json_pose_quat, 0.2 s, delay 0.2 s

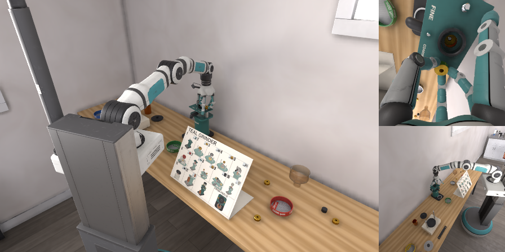R 804 -65 236, 0 0 -100, 41 -91 0, 21, tips 0 -18 145, 97 -31 142, 11 14 146, -11 15 146, -95 -31 143. Base. Camera -613 -573 983, 79 35 -51, 39 -92 -4
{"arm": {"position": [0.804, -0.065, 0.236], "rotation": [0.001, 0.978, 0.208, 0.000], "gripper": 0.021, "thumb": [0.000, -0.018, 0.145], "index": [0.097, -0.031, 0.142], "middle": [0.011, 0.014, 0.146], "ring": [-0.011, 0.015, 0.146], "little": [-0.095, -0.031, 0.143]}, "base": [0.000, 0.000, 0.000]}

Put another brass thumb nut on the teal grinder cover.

{"arm": {"position": [0.803, -0.065, 0.228], "gripper": 0.006, "thumb": [0.000, -0.006, 0.139], "index": [0.100, -0.032, 0.140], "middle": [0.004, 0.005, 0.140], "ring": [-0.005, 0.007, 0.140], "little": [-0.099, -0.032, 0.139]}}
